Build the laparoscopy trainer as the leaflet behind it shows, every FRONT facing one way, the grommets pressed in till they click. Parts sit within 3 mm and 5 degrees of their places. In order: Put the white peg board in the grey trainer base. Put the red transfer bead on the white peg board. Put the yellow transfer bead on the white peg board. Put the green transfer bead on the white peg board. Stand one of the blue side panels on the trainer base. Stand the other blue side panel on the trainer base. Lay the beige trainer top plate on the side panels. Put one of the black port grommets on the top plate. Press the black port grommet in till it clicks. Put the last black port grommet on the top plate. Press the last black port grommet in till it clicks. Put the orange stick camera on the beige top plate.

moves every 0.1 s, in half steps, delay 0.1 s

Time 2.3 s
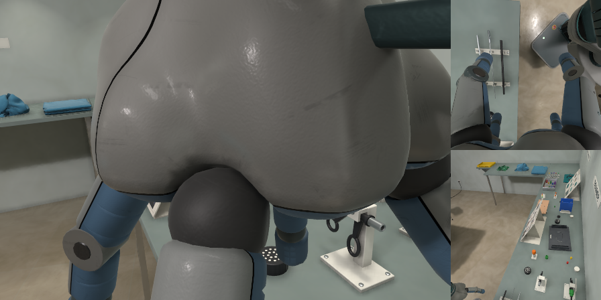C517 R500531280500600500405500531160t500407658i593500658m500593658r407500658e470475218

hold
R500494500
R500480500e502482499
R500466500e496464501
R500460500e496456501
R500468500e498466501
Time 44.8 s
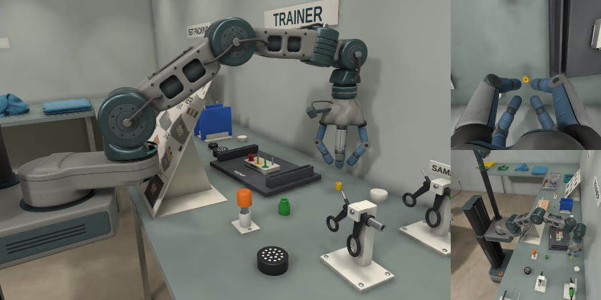C517 R568578460500600500536500593032t500475657i525500657m500526658r475500657e499499441

R500562500
R500548500
R498538499
R498524499
R500512500
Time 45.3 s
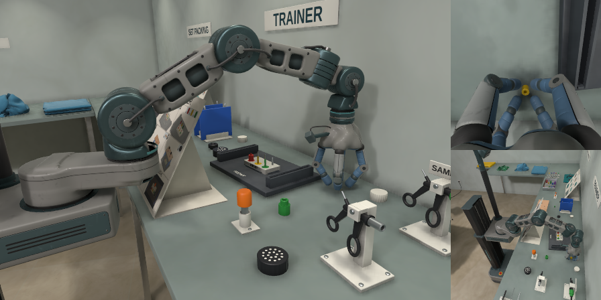C517 R568590460500600500536500593032t500475657i525500657m500526658r475500657e501503442

hold
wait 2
Rt500504500i495500500m500495500r504500500
hold
Rt500504500i495500500m500495500r504500500
Rt500504500i495500500m500495500r504500500
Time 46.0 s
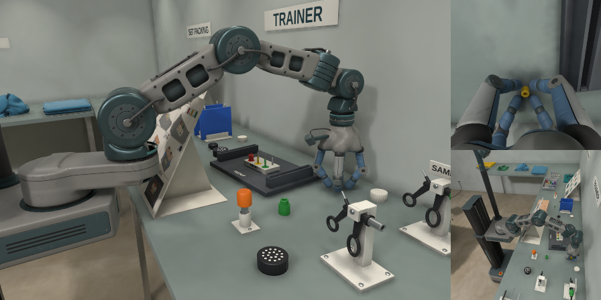C517 R568591460500600500536500593024t500478657i522500657m500522658r478500657e501503442

Rt500504500i495500500m500495500r504500500
Rt500504500i495500500m500495500r504500500
Rt500504500i495500500m500494500r504500500
Rt500504500i495500500m500494500r504500500
Rt500499500i499500500m500499499r502500500
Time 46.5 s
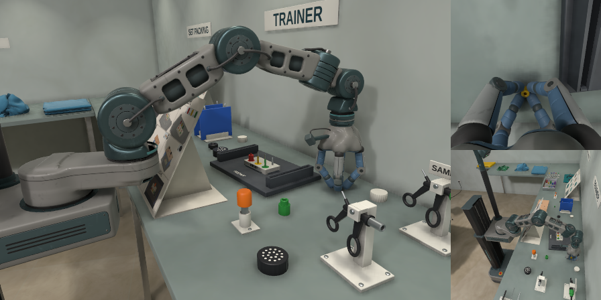C517 R568591460501600500536500593013t500483657i515500658m500516658r483500657e501503442

Rt500502499i495500498m500495497r504500498
Rt500506496i491500494m500490494r509500495
Rt500507497i489500494m500488494r510500495
hold
hold
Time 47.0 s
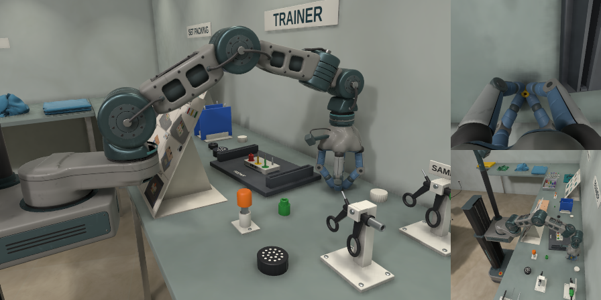C517 R568591460500600500536500593011t500484657i514500657m500514657r484500657e501503442

R500472500t500506497m500490495r509500495
R500440500
R494406504500508500500
R481392511500514500500
R450408533500508500500
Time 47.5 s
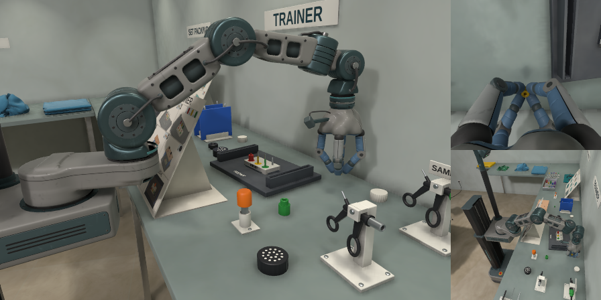C517 R566574461501600500541499591011t500484657i514500657m500514657r484500657e497496441

R415436554499498502500
R397462568499490502500
R392474569499488502500e428442511
R389480570499486502500
R388480569499486502500
